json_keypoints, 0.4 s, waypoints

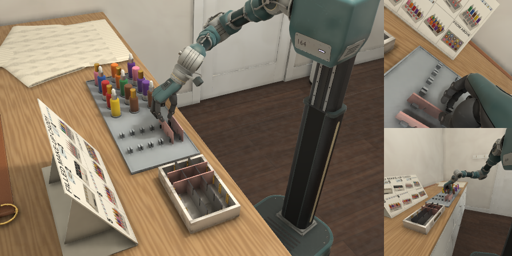R 454 -294 86, -1 0 -100, 97 -26 -1, 14, tips 15 32 124, 24 61 125, 7 61 125, -10 40 66, -21 39 60. Base. Camera 1141 661 913, -52 -61 -60, -77 64 2
{"arm": {"points": [455.1, -294.5, 206.3, 437.8, -289.6, 86.5, 470.6, -298.4, 86.2], "thumb": [14.9, 32.3, 124.4], "index": [23.7, 61.2, 125.4], "middle": [6.6, 61.3, 124.9], "ring": [-9.8, 40.3, 66.2], "little": [-21.1, 38.7, 59.8]}, "base": [0.0, 0.0, 0.000]}

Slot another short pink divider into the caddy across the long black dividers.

{"arm": {"points": [454.5, -294.1, 186.4, 436.9, -289.5, 66.5, 470.0, -298.3, 66.2], "thumb": [14.9, 32.4, 124.4], "index": [23.7, 61.7, 125.3], "middle": [6.5, 61.4, 124.9], "ring": [-9.9, 40.6, 66.0], "little": [-21.3, 39.1, 59.4]}, "base": [-0.1, -0.1, 0.000]}
